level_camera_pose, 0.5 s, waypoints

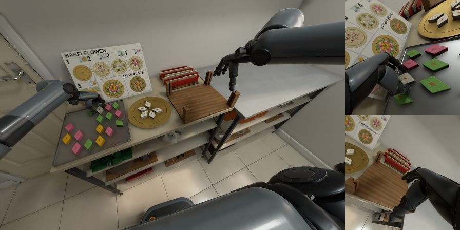R 222 268 442, 0 100 0, -25 0 97, 96, tips 17 -13 122, 29 106 123, 6 107 125, -18 107 121. L -430 472 477, -1 100 0, -43 -1 -90, 21, tips 17 -19 124, 26 -70 125, 6 -43 75, -13 -40 66. Camera 497, 0 74 67, 100 0 0
R556567360500600500475500597096t500500500i500500500m500500500r500500500 L392618369499600500457499410021t500500500i500500500m500500500r500500500

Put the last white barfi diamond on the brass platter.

L393616369499600500457499410001t501492499i500511498m500500498
